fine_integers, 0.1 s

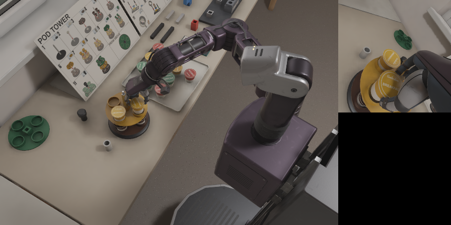R 473 3 151, 0 2 -100, 68 73 1, 25, tips 13 13 104, 13 64 105, 6 37 53, -8 35 47, -19 35 43. Base. Camera -1 396 999, 36 -42 -83, -77 -64 0
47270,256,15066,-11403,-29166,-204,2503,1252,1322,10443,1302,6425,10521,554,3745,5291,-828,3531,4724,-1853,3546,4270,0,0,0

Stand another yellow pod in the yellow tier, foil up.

47219,175,13820,-11405,-29177,-198,952,1363,2421,10255,1369,5425,10371,554,3747,5283,-835,3545,4711,-1829,3548,4263,-8,18,-5
